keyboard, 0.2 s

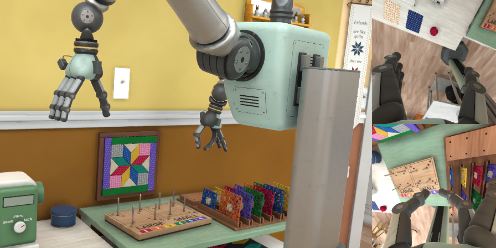R 96 348 1845, -24 97 -3, 84 22 50, 18, tips 0 -19 145, 23 102 129, 0 17 146, -23 103 129. L -247 151 1130, 0 100 0, 63 0 78, 126, tips 0 76 145, 23 -74 147, 0 -74 147, -23 -74 147. Base. Camera 635, 1 14 99, 100 -8 0

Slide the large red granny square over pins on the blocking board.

R> d14 f5 e8 l1 L> d1
